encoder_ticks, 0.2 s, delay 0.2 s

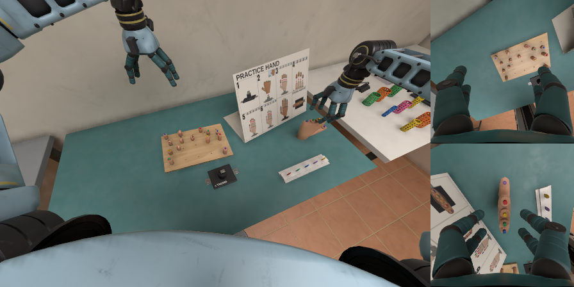R joints 106 43 -120 59 -70 80 0, 587 -375 152, 0 0 -100, -98 -19 0, 57, tips 19 -37 131, 19 37 131, -19 37 131, -19 -37 131. L joints 121 41 -108 79 -69 97 -55, 530 244 302, 0 0 -100, 0 -100 0, 112, tips 19 66 131, 19 -66 131, -19 -66 131, -19 66 131. Torso joints 659. Base. Camera 125 7 567, 55 6 -83, 10 -99 0
3258,2537,680,2714,1254,2964,2049,57,19,-37,131,19,37,131,-19,37,131,-19,-37,131,3420,2518,823,2945,1268,3157,1427,112,19,66,131,19,-66,131,-19,-66,131,-19,66,131,659,0,0,2048

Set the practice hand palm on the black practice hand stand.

3223,2549,673,2748,1241,2913,2079,58,19,-37,131,19,37,131,-19,37,131,-19,-37,131,3420,2518,823,2944,1268,3157,1427,112,19,66,131,19,-66,131,-19,-66,131,-19,66,131,659,0,0,2048
